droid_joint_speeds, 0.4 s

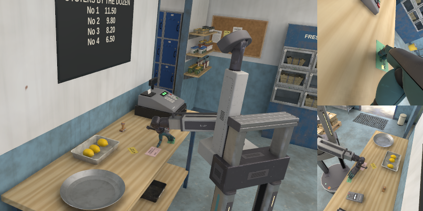R joints -51 79 66 -26 -101 105, 407 324 899, -24 -4 -97, 52 -85 -9, 93, tips 15 -37 105, 21 130 99, 4 132 103, -12 132 99, -32 124 77. Torso joints 711. Camera -1243 1150 1895, 85 -39 -35, -38 -92 9

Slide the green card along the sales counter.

[0.12, -0.02, -0.051, 0.01, 0.01, 0.04, 0.00, 0.000, 0.000, 0.000, 0.000, 0.003, -0.001, 0.002, 0.000, 0.001, 0.000, 0.000, 0.000, 0.000, 0.000, 0.000, 0.000]
